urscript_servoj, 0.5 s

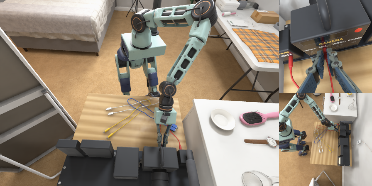R joints -35 64 -52 108 -50 -27 94, 663 -97 63, 61 -21 -77, -33 -94 0, 10. Torso joints 332. Camera 807 -303 735, -57 24 -79, 32 95 6
servoj([-0.6113, 1.1256, -0.9041, 1.8841, -0.8676, -0.4756, 1.6330])
rq_move(237)
set_torso([0.332])

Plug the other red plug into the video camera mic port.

servoj([-0.6096, 1.1218, -0.9029, 1.8829, -0.8730, -0.4728, 1.6347])
rq_move(209)
